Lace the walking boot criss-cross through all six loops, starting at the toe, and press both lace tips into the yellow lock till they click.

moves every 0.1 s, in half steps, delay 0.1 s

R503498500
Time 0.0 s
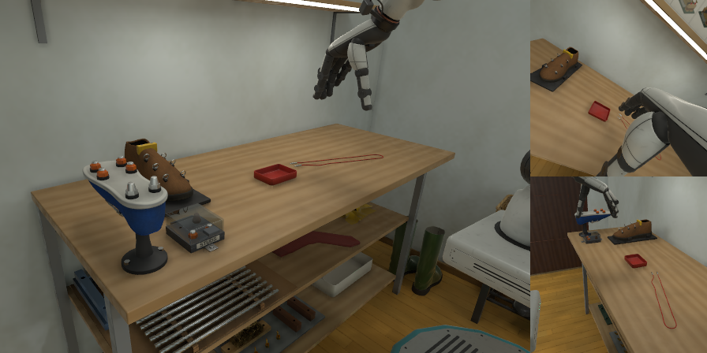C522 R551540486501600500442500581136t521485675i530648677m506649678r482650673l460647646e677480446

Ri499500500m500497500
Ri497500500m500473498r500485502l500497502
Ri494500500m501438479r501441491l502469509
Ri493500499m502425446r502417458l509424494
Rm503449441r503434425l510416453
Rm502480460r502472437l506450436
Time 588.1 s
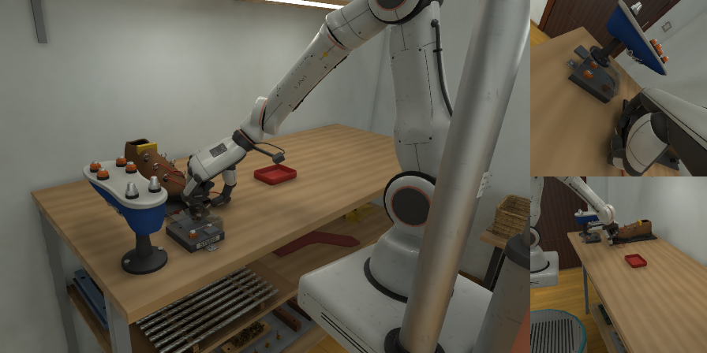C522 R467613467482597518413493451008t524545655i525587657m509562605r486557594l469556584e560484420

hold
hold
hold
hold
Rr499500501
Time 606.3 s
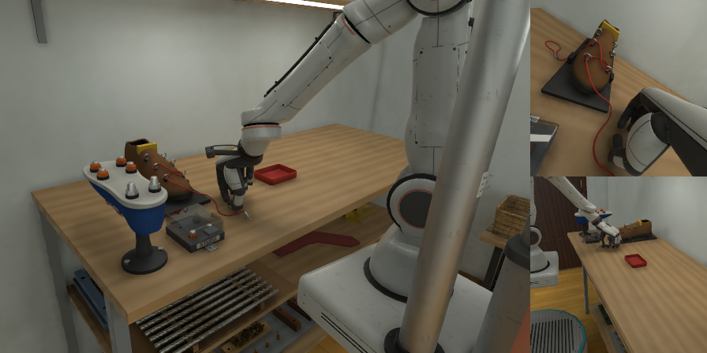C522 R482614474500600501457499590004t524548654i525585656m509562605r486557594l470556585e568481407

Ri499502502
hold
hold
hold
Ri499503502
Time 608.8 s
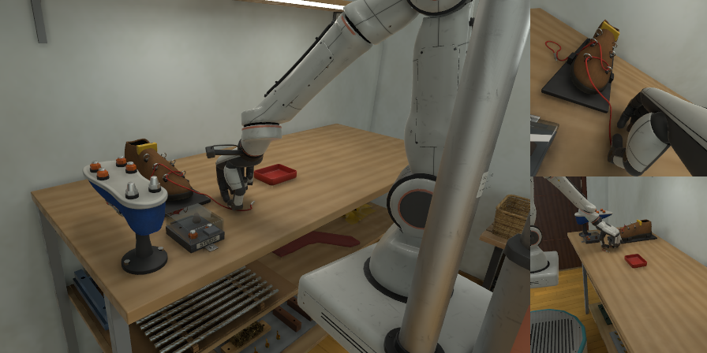C522 R482614473500600501457499590004t524548654i525585656m509562605r486557594l470556585e568481407

Ri498505503
hold
hold
hold
hold
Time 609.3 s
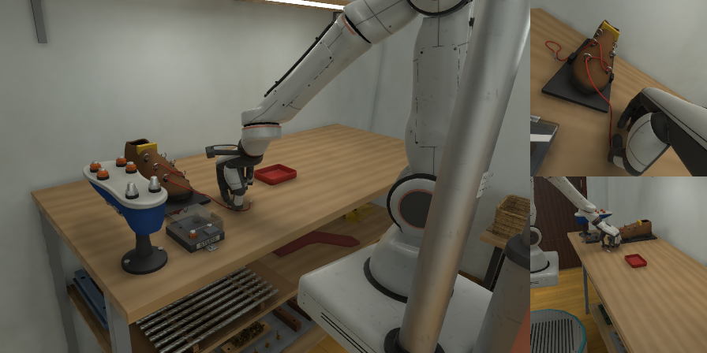C522 R482614473500600501457499590004t524548654i525585656m509562605r486557594l470556585e568481407

hold
hold
hold
hold
hold
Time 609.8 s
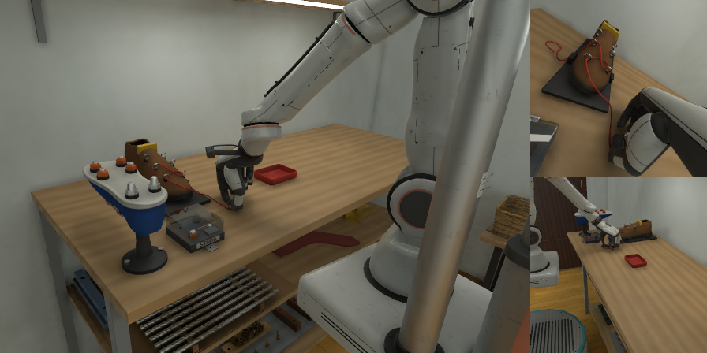C522 R482614473500600501457499590004t524548654i525585657m509562605r486557594l470556585e568481407

hold
hold
hold
hold
hold
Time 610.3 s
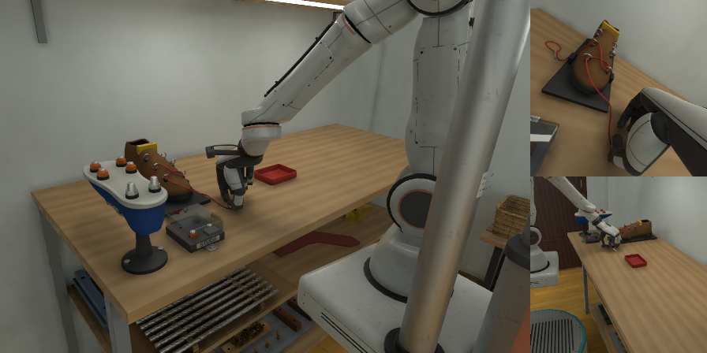C522 R482614473500600501457499590004t524548654i525585657m509562605r486557594l470556585e568481407

hold
hold
hold
hold
Ri498506503
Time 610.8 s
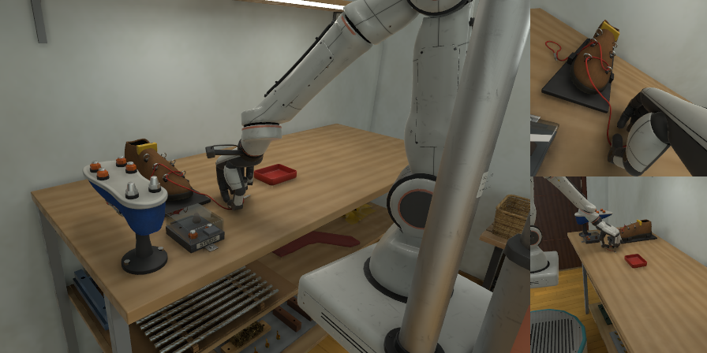C522 R482614473500600501457499590004t524548654i525585657m509562605r486557594l470556585e568481407

hold
hold
hold
hold
hold
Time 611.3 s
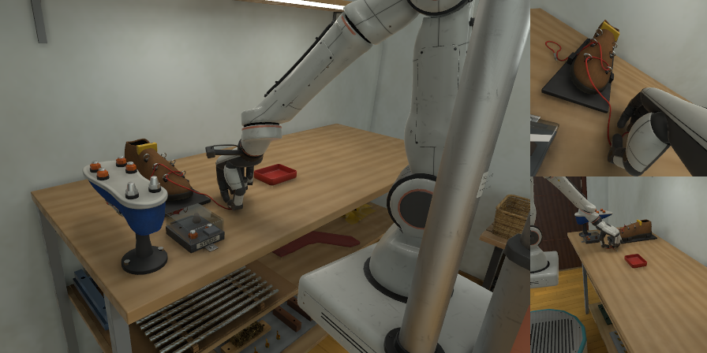C522 R482614473500600501457499590005t524548654i525586657m509562605r486557594l470556585e568481407

hold
Ri499505503
hold
hold
Ri498504503
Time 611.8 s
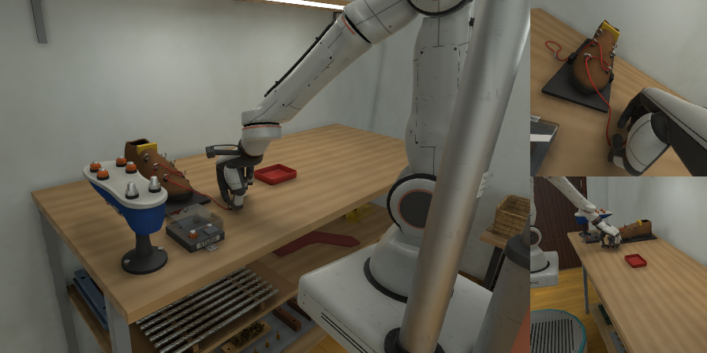C522 R482614473500600501457499590005t524548654i525586657m509562605r486557594l470556585e568481407

hold
hold
hold
hold
R503500500
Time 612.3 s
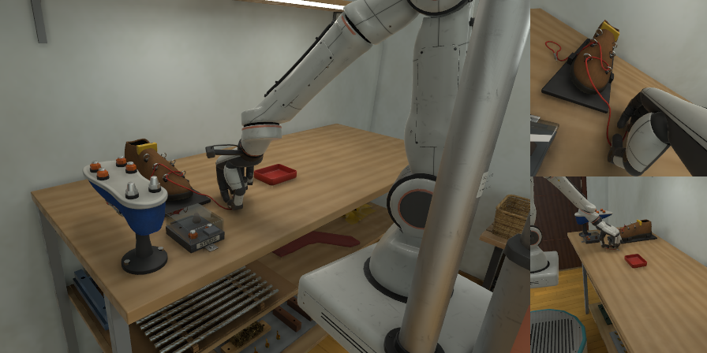C522 R482614473500600501457499590005t524548654i525586657m509562605r486557594l470556585e568481407

R503492500
R504482502
R504472504i500500499
R508464509500496500500i501497498
R515462513500494500500i501496497
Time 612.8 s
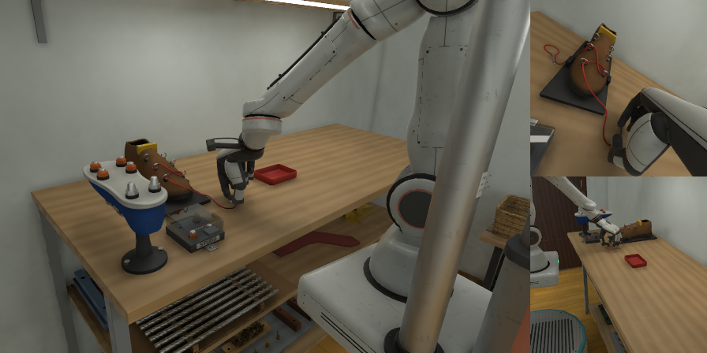C522 R483609474500600501456499590006t524548654i525588658m509562605r486557594l470556585e572480405

R522460521499490501500
R524462524497488500500
R524464524499488499500
R519468521499488499500
R516478515499490499500
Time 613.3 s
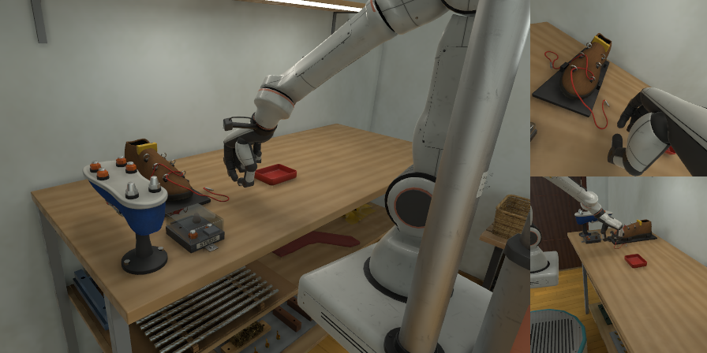C522 R488599480500600500447500585005t524548654i525586656m509562605r486557594l470556585e580480400

R512484511499492499500
R505492506
hold
hold
hold
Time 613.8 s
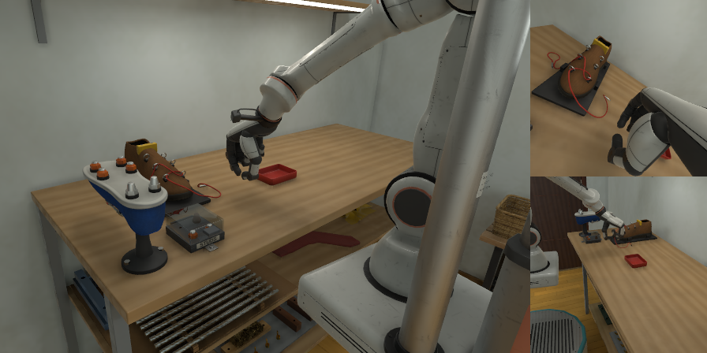C522 R490597482501600499444501583005t524548654i525586656m509562605r486557594l470556585e581480399

hold
hold
hold
hold
hold
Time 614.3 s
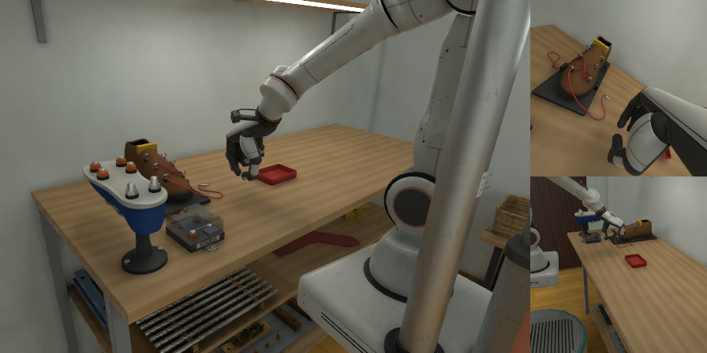C522 R490597482501600499444501583005t524548654i525586656m509562605r486557594l470556585e581480399

hold
hold
hold
hold
hold
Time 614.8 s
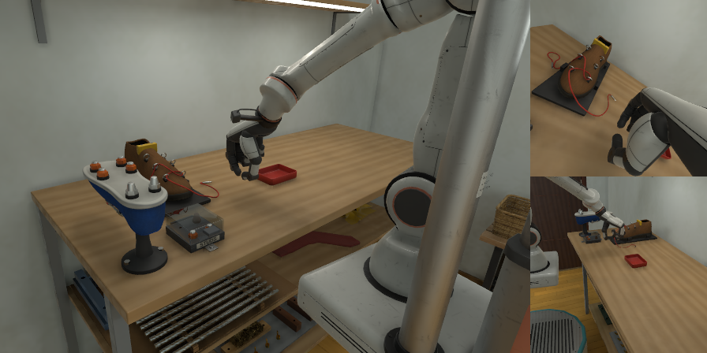C522 R490597482501600499444501583005t524548654i525586656m509562605r486557594l470556585e581480399

hold
hold
hold
hold
hold
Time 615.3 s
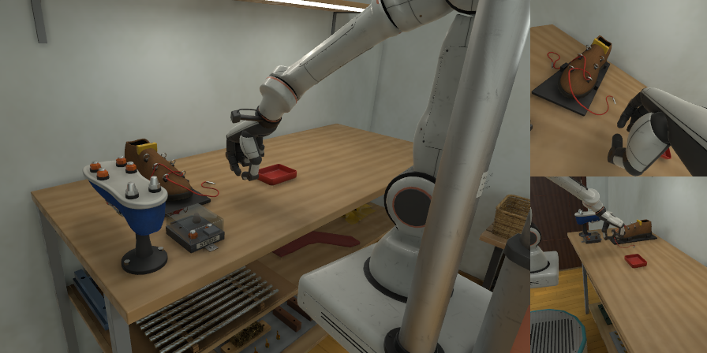C522 R490597482501600499444501583005t524548654i525586656m509562605r486557594l470556585e581480399

hold
hold
hold
hold
hold
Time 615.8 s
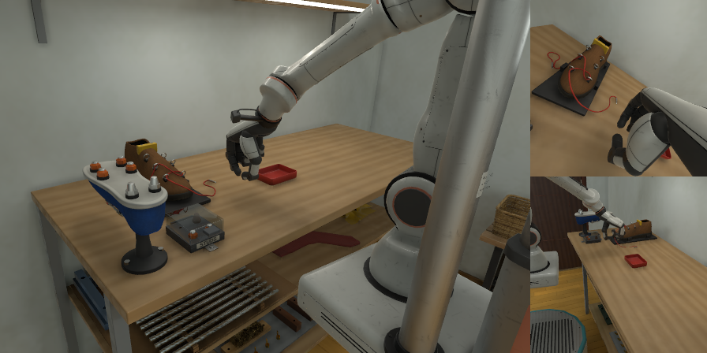C522 R490597482501600499444501583005t524548654i525586656m509562605r486557594l470556585e581480399

hold
hold
hold
hold
hold
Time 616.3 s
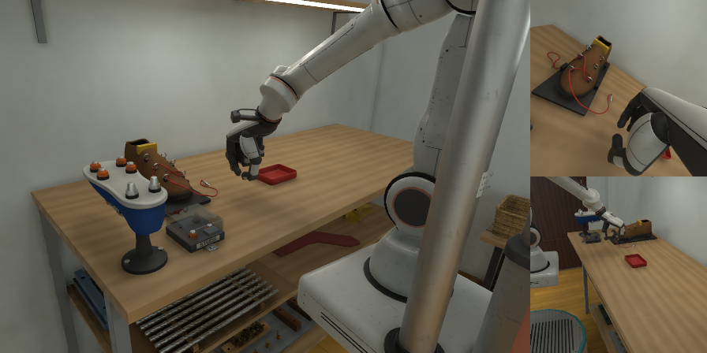C522 R490597482501600499444501583005t524548654i525586656m509562605r486557594l470556585e581480399

hold
hold
hold
hold
hold
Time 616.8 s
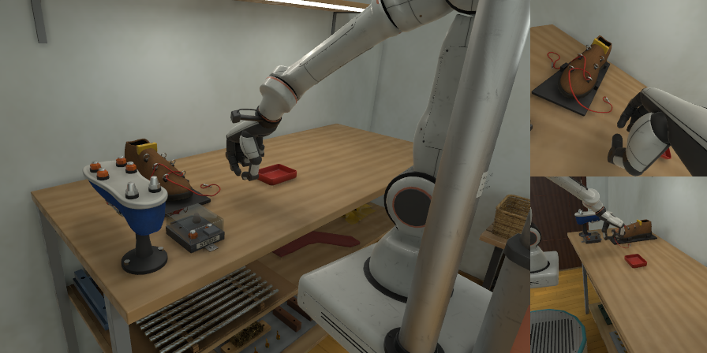C522 R490597482501600499444501583005t524548654i525586656m509562605r486557594l470556585e581480399

hold
hold
hold
hold
hold
